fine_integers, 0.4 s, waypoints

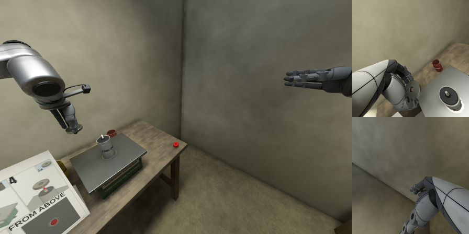R 507 -414 1230, 67 73 -11, 72 -68 -13, 104, tips 9 -10 133, 25 112 135, 7 113 135, -11 113 131. L 561 366 1039, 0 2 -100, -76 -66 -2, 47, tips 14 -21 134, 25 -84 135, 6 -84 136, -11 -79 131. Base. Camera 144 -8 1303, 87 -7 -50, -8 -100 0
50748,-41405,122974,-18565,-6684,-15607,10370,876,-995,13308,2491,11223,13493,654,11267,13535,-1140,11307,13135,56121,36580,103913,-28417,12960,56,4730,1364,-2059,13414,2496,-8373,13515,629,-8445,13572,-1113,-7868,13133,0,0,0

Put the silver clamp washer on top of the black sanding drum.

50732,-41473,122948,-18549,-6700,-15618,10370,877,-993,13308,2491,11221,13493,655,11266,13535,-1140,11305,13136,58495,29381,101086,-26782,16220,-86,3298,1459,-3295,13255,2420,-7677,13416,629,-7950,13495,-1118,-7927,13135,3,0,1
